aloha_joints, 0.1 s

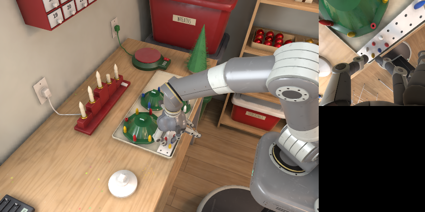R joints -53 30 -55 122 21 53 95, 501 43 68, 1 0 -100, -69 -72 -1, 18, tips 0 -22 176, 30 123 158, 0 20 178, -30 125 157. Torso joints 743. Camera 322 626 896, 26 -65 -72, -92 -40 3
[-0.922, 0.516, -0.967, 2.126, 0.365, 0.925, 1.660, 0.12, 0.000, -0.022, 0.176, 0.030, 0.123, 0.158, 0.000, 0.020, 0.178, -0.030, 0.125, 0.157, 0.743]

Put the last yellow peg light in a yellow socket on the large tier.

[-0.893, 0.537, -0.928, 2.152, 0.408, 0.879, 1.621, 0.12, 0.000, -0.021, 0.176, 0.030, 0.124, 0.157, 0.000, 0.019, 0.178, -0.030, 0.124, 0.158, 0.743]
